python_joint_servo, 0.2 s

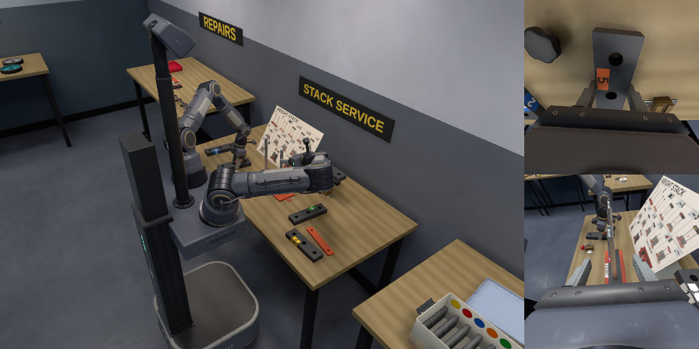R joints 35 65 50 92 1 40 83, 511 -6 971, -1 91 -42, 100 0 0, 76. L joints 32 62 6 81 -43 50 -5, 435 400 736, -26 4 -96, -18 -98 0, 54. Torso joints 561. Base. Camera -383 -1133 1897, 45 68 -58, 84 -55 0
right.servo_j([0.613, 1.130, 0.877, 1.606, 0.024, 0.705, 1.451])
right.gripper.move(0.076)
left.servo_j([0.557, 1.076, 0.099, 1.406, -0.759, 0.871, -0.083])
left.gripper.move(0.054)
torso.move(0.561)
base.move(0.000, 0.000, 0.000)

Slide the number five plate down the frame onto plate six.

left.servo_j([0.556, 1.067, 0.101, 1.413, -0.756, 0.875, -0.085])
left.gripper.move(0.045)
